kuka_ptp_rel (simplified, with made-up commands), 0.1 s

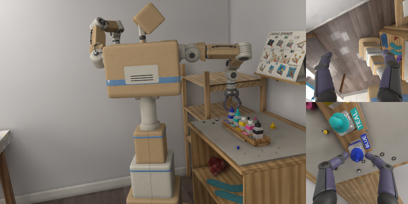R joints 15 89 -41 108 -65 -9 24, 223 -528 129, 0 0 -100, 13 99 0, 41, tips 0 -29 146, 0 29 146. L joints 138 13 -142 72 -72 55 -134, 455 280 450, 0 0 -100, 0 -100 0, 126, tips 0 75 146, 0 -74 147. Torso joints 627. Base. Camera -1634 -292 679, 96 15 -24, 14 -99 -8

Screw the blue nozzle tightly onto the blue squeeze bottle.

R: PTP_REL {A1 -0.02, A2 -0.01, A3 -0.06, A4 -0.04, A5 0.07, A6 -0.04, A7 -11.86}
